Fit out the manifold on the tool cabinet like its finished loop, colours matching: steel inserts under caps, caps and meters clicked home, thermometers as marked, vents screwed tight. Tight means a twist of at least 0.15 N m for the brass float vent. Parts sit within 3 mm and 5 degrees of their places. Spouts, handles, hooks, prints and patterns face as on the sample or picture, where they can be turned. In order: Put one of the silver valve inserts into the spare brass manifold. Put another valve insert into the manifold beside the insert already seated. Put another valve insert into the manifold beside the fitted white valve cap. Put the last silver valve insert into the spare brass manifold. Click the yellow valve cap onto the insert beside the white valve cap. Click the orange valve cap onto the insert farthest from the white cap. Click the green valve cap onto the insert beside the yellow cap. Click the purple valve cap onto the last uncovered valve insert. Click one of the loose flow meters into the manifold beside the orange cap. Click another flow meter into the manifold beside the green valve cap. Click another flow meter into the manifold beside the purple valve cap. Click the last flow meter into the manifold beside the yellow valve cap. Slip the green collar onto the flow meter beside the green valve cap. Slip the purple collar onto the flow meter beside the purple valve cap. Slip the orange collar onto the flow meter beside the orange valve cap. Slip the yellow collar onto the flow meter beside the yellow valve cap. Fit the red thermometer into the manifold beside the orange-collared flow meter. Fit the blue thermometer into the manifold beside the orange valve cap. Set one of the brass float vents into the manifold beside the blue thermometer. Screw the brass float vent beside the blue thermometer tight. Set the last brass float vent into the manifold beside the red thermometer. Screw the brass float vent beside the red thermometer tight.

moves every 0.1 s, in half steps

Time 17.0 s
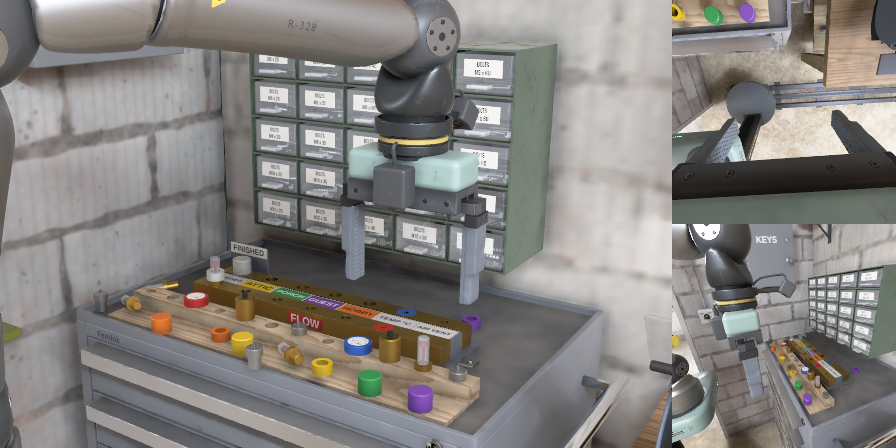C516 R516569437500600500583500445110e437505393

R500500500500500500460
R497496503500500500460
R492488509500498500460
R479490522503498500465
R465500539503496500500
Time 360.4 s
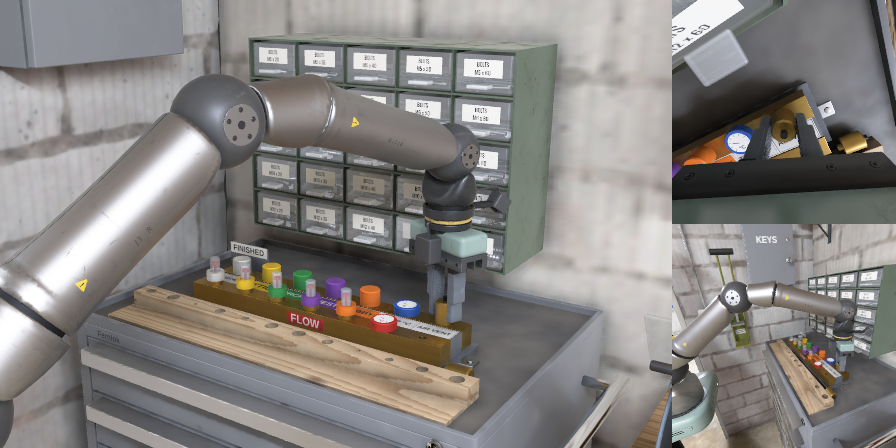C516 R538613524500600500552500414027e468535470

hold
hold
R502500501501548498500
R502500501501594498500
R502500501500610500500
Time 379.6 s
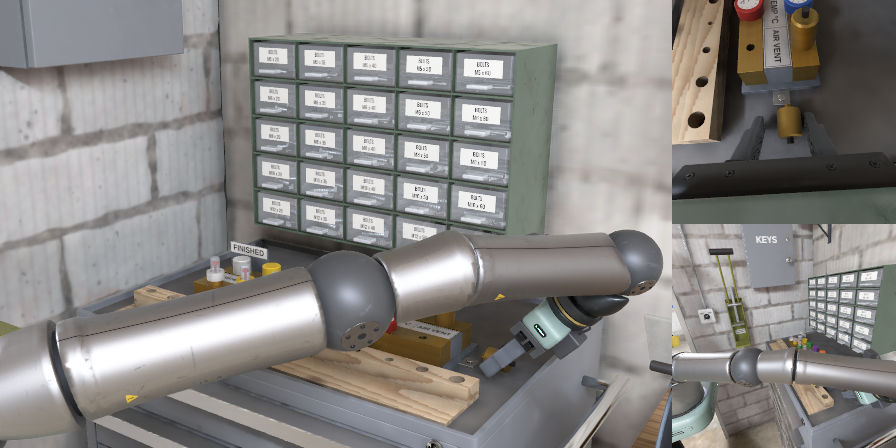C516 R552621505444573539558500582046e501576447

hold
R500500500500500500496
hold
R500500500500500500496
hold
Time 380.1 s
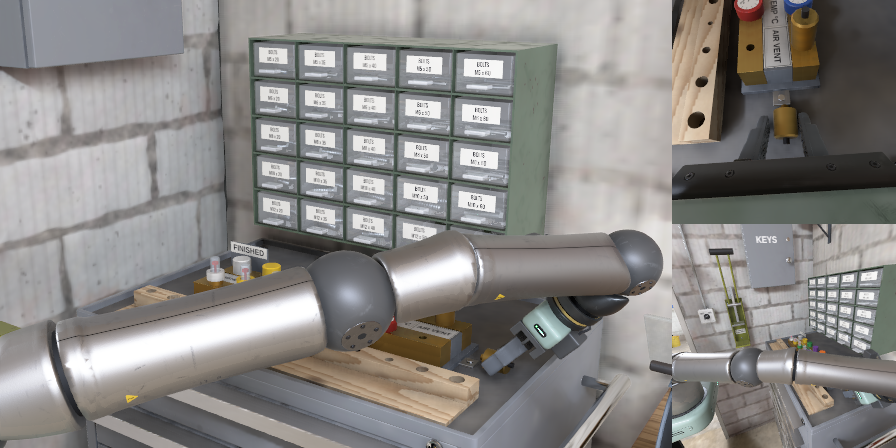C516 R552621505444573539558500582034e501576447

R500500500500500500496
hold
R500500500500500500496
hold
R500500500500500500496
hold
R500500500500500500496
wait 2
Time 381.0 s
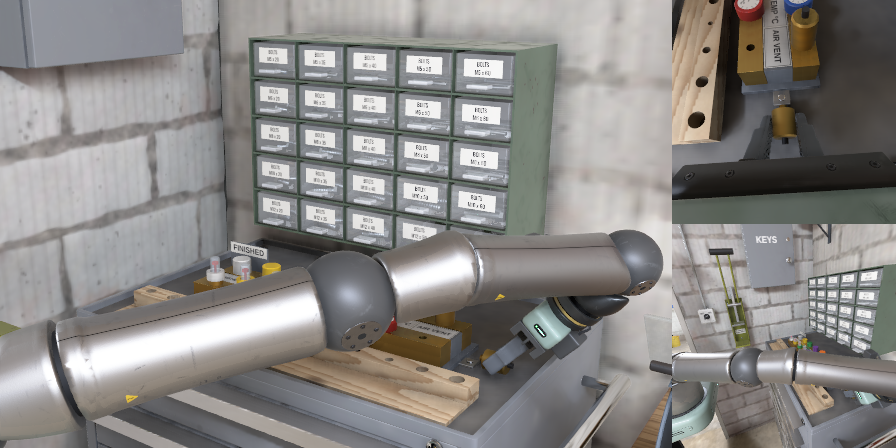C516 R552621505444573539558500582027e501576447

R498488499498500499500
R496476499494500498500
R488472498485504496500
R483474499480506493500
R480472496474506491500
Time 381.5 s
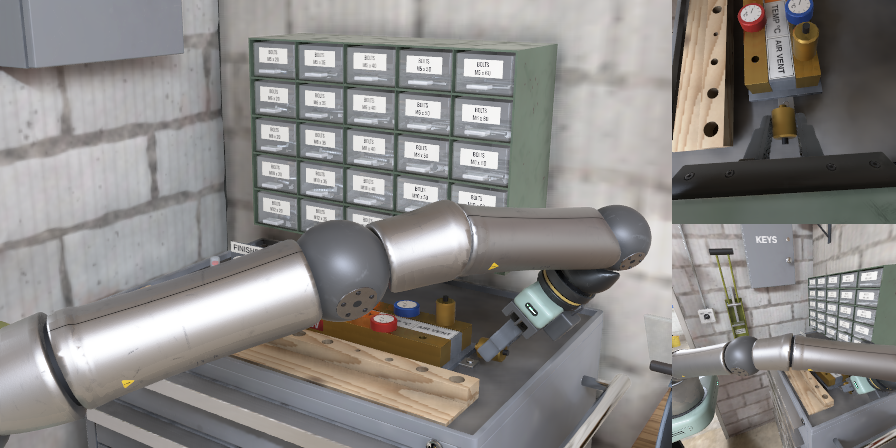C516 R550617505447577534559505580027e499566446

R477476496469508490500
R478482498472508490500
R483486496479506491500
R487488497482506493500
R488488498482506493500
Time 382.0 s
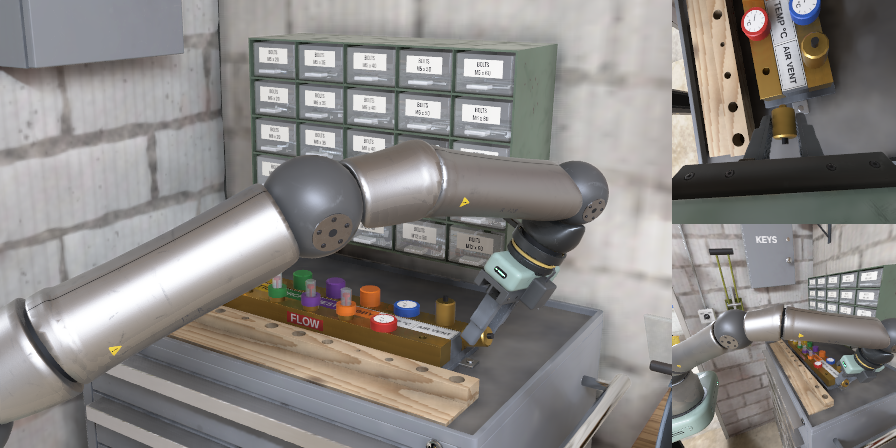C516 R545612504456588518565518574027e492551448

R487490500482504493500
R487492497482504493500
R486490498484506492500
R486492498484506492500
R487492497484506492500
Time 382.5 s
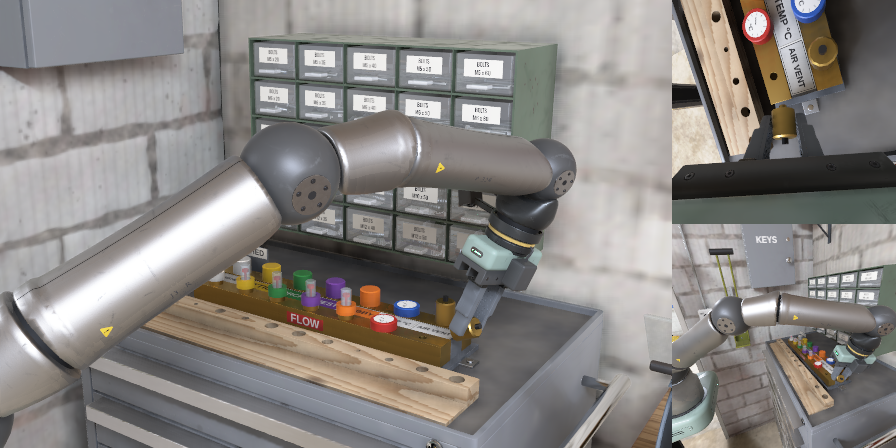C516 R541609504464593504571525566027e487544452

R486494498484506492500
R486492498484506492500
R486492498484504492500
R487494497484506492500
R487496497484506492500
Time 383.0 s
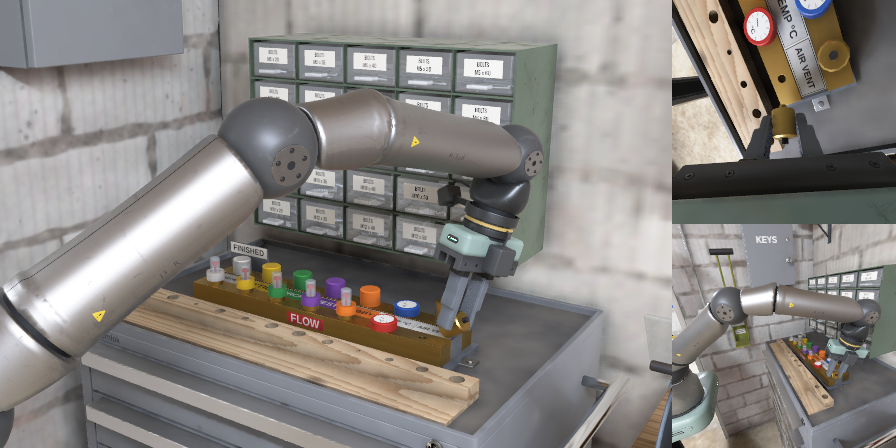C516 R537608503471595491577528557027e481538455

R487494500484506492500
R486496498484506492500
R486496498485506490500
R487496497485506490500
R487496497485506490500
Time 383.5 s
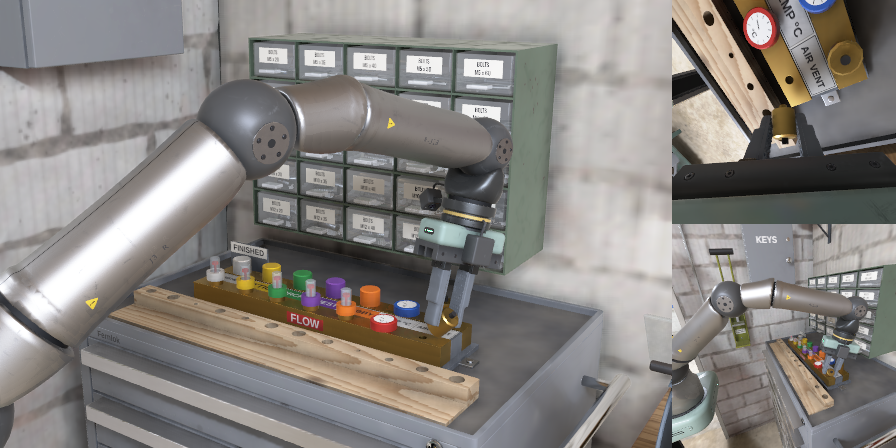C516 R533607502479595478583529548027e476535459

R486498498483504489500
R486498498483504489500
R486498498485506490500
R487498497485506490500
R486498498486506488500
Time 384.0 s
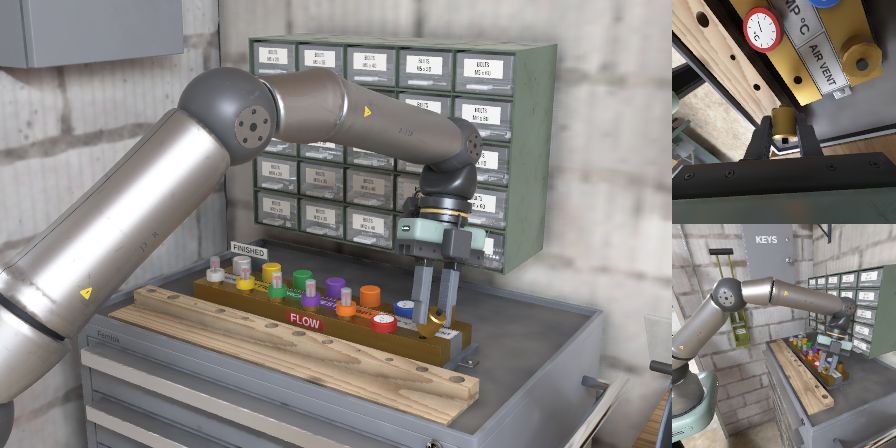C516 R529606502487593465588527540027e471532464

R486500498485506487500
R487500497485506487500
R487502500486506488500
R487502500486506488500
R486502498486504488500
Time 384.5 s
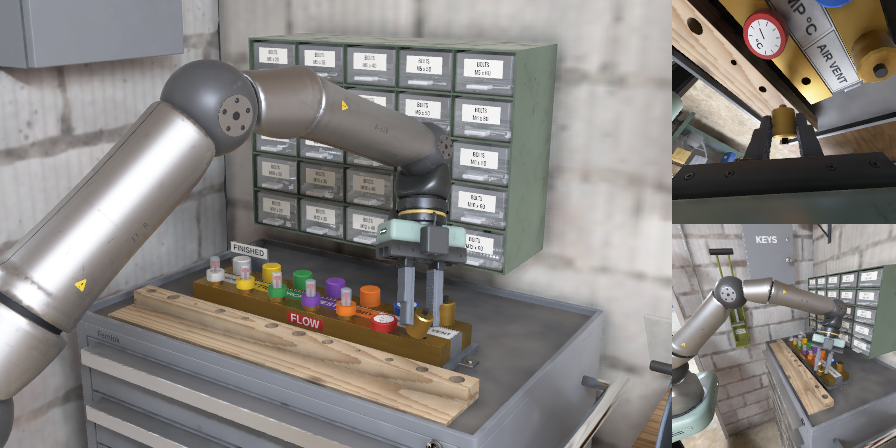C516 R526607501495588453593521531027e466531468

R486502498485504487500
R487502497485506487500
R486504498485506487500
R480506496481506482500
R477508496477508478500
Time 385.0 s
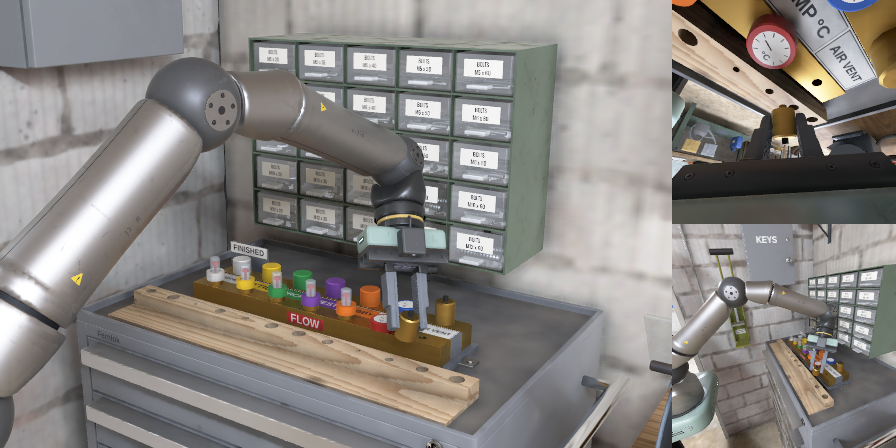C516 R521608500504580440596512523027e461531473

R477510496477508478500
R481512497480506481500
R486512498487504487500
R490512500494502492500
hold
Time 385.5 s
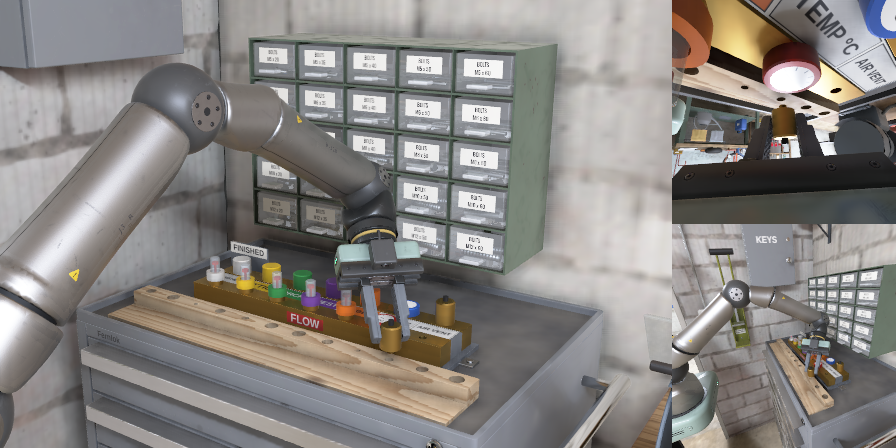C516 R517611500512569428598500518027e456533479

R500502500498500499500
hold
hold
R500506500
R498514499e508504496
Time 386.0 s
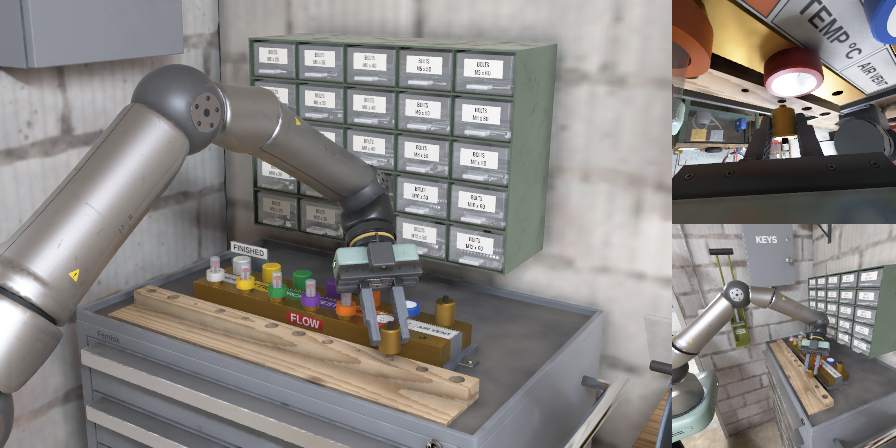C516 R517612500513568428598500518027e456533480

R497516500
R500514500
R499508502
hold
hold
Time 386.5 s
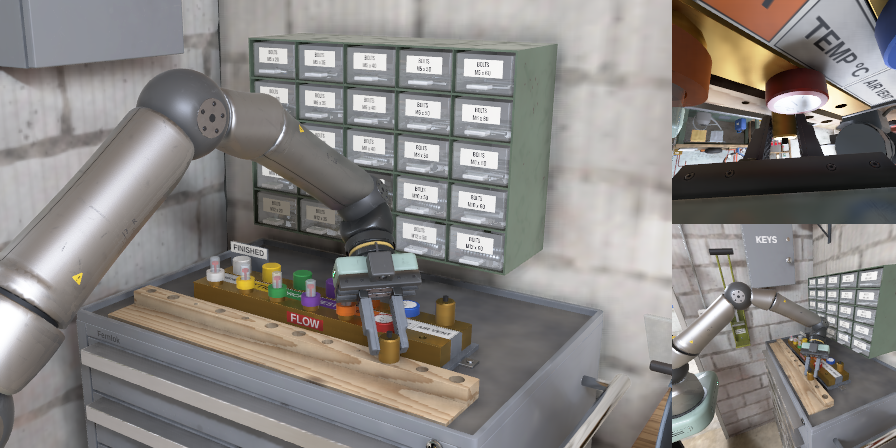C516 R517615500513568428598500518027e457534480

R500500500500500500510
hold
hold
hold
R499496504
R497486513
